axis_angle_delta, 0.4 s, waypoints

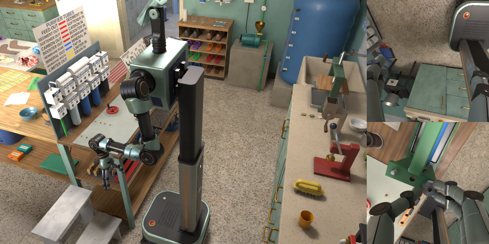R 419 -643 234, 0 0 -100, -84 -55 0, 17, tips 0 -18 145, 12 16 146, -12 17 146. L 224 311 77, -36 17 -92, -5 -99 -16, 126, tips 0 75 145, 12 -74 147, -12 -74 147. Base. Camera -485 1157 1293, 27 -74 -62, -94 -34 -1

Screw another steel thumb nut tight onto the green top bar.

right position: -0.2 0.1 0.2; rotation: 0.00 0.00 1.00 53.2; gripper: 2.2; thumb: 0.0 -0.2 0.0; index: 0.0 0.3 0.0; middle: 0.0 0.2 0.0
left position: 0.0 0.0 0.0
